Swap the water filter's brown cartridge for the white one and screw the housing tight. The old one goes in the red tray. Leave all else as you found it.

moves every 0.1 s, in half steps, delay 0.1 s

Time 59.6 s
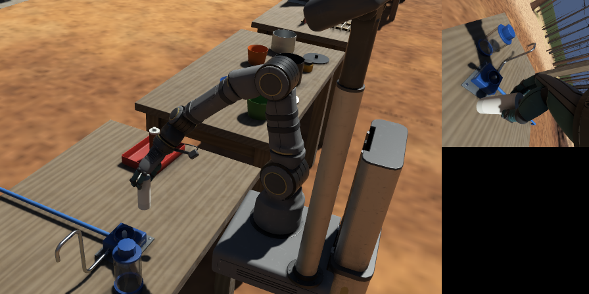C533 R459709515475595520439500421031t513516604i518560605m503560605e541616503

R444490389498464500500t501518496i500488497
R455510409498470500500t501521495i500487497m501493498
R469520438498480502500t501522495
R484516467i499486496
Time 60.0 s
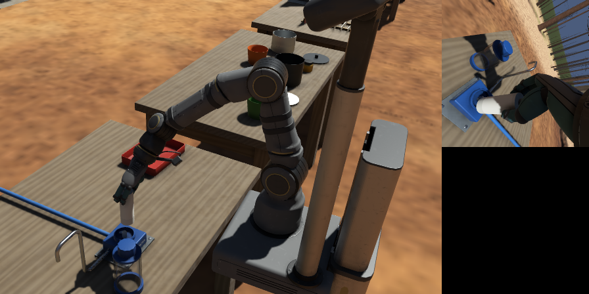C533 R450709497472595514455501410031t513516604i518559605m503559605e536618503

R495508488
R500502498500498500500t502521495
R500500502
Rt502520496i499487497
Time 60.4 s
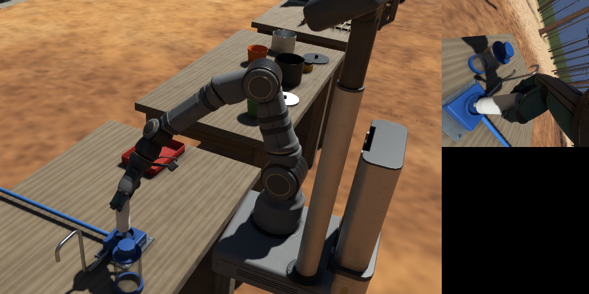C533 R449710494471595513458500409031t513516605i518559605m503560605e533619504

hold
R500500502
R502508502498500502500t502518496i499488497m500493498
R504516502496500502500t501517496i499489497m500494498
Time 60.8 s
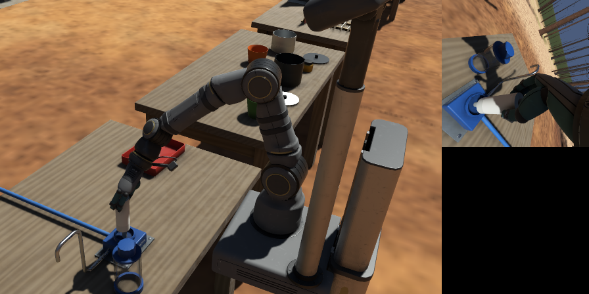C533 R448711494471595513459500409031t513516605i518559606m503560605e533619504

R504522502t501516496i499490497
R502522502t501515497i499490498
R502524500498500500500m501495499
R502524500t501519495i499488497m501494498
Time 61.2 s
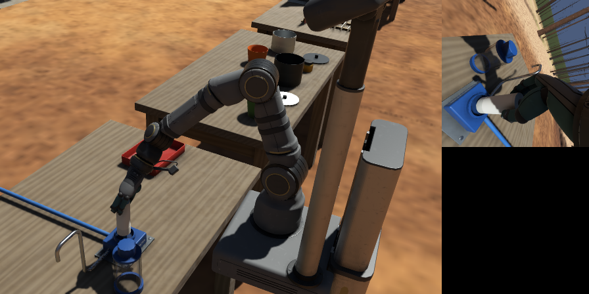C533 R449714494471595511459498409031t513516605i518560605m503559605e531620505

R502526500t501520495i499487497
R500524502t501519496i499488497m500493498
R500518502t501518496
hold
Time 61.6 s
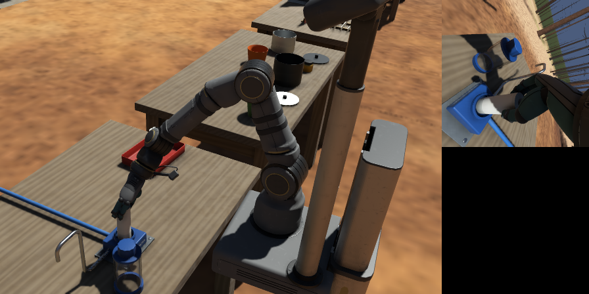C533 R449719494471595511459498409031t513516605i518560606m503560605e528621507

hold
Rt502517496
Rt502516497i500489497m501494498
hold
Rt501508499i500494499m500497499
Rt500501500i499500500m499500500
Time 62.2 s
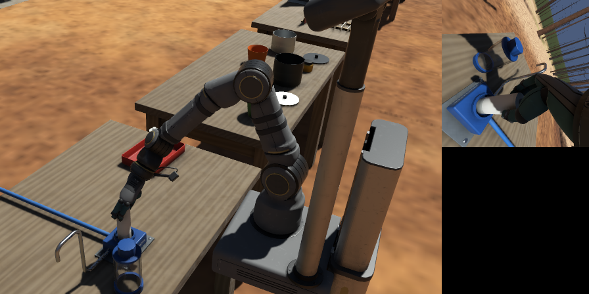C533 R449719494471595511459498409031t512516605i518560605m503560605e528621507

Rt500499500i499501500m500501500
Rt500499500i500502500m500502500
Rt500498500i500502500m500502500
Rt500497500i500503500m500503500
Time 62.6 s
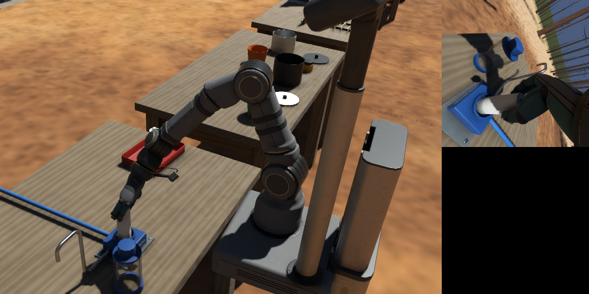C533 R449719494471595511459498409035t512514605i518562606m503562606e528621507

Rt501493500i500509500m500509500
Rt501491500i500511500m501511500
hold
Rt500496500
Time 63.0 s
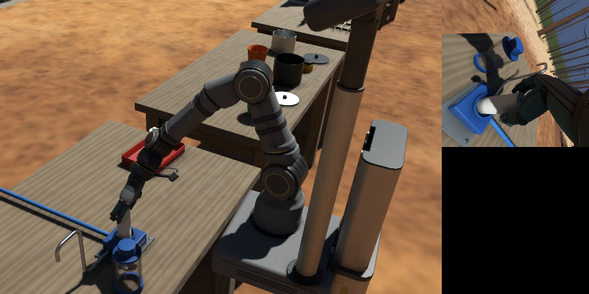C533 R449719494471595511459498409051t513507605i518571606m503571606e528621507

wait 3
R500498502
hold
hold
R504486500t500498500i500502500m500502500
R510462497
